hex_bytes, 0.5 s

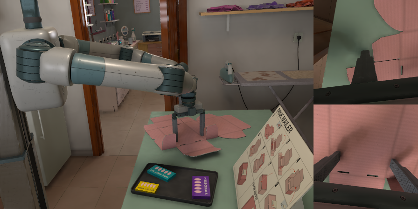R 124 595 1205, 0 100 0, 94 0 35, 128. L 115 585 1494, 0 100 0, 35 0 -93, 0. Base. Camera 610, -2 33 94, 100 6 0

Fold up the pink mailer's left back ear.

8008008008008008000008018A882B800800800FF2800800800
